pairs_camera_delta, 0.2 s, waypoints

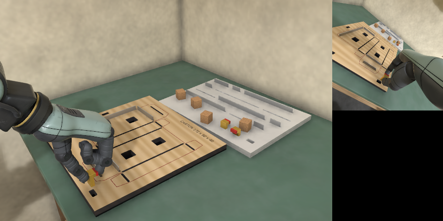R -141 113 586, 7 87 49, 82 -32 47, 3, tips 20 41 148, 22 73 150, 8 54 76, -13 51 67. Base. Camera 447, -5 -87 -48

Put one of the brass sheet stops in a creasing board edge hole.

position x=-1 y=+15 z=+8 rotation rx=-0.2 ry=-0.3 rz=+0.4 grip=-3 thumb thumb_x=+3 thumb_y=+11 thumb_z=-3 index index_x=+1 index_y=-10 index_z=-3 middle middle_x=+0 middle_y=-1 middle_z=+1 ring ring_x=+0 ring_y=+0 ring_z=+0 | base forward=-1 left=+0 turn_left=+0.0
